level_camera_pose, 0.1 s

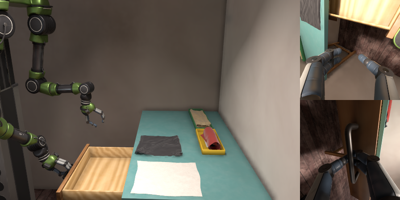R -445 774 1231, 88 47 -4, 47 -88 -2, 0, tips 0 -3 143, 12 2 145, -12 2 144. L -330 600 1521, 53 85 7, -84 53 -10, 40, tips 0 29 146, 12 -28 146, -12 -28 146. Base. Camera 1491, 0 28 96, 100 1 0
R389693558588547496547412498000t500500500i500500500m500500500 L418650630553585507416553490040t500500500i500500500m500500500 B500500500

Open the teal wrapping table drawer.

R387693558588547496547412498000t500516490i500488493m500488493 Lt500501500
